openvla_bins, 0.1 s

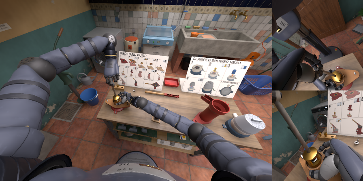R -138 71 684, -82 41 40, -7 -77 64, 37, tips 15 12 124, 15 81 125, 6 45 62, -10 43 56, -22 42 51. L -144 -45 539, 1 64 77, -3 -76 64, 1, tips 16 -39 125, 24 -55 125, 6 -54 125, -10 -43 56, -22 -41 51. Base. Head 5 50. Camera 644, 0 -64 -76

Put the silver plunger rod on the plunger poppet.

128 128 128 128 128 128 57 128 128 128 128 128 128 128 128 128 128 128 128 128 128 128 128 129 128 128 151 155 0 128 128 128 128 128 128 128 128 128 128 128 128 128 128 128 128 128 128 128 128
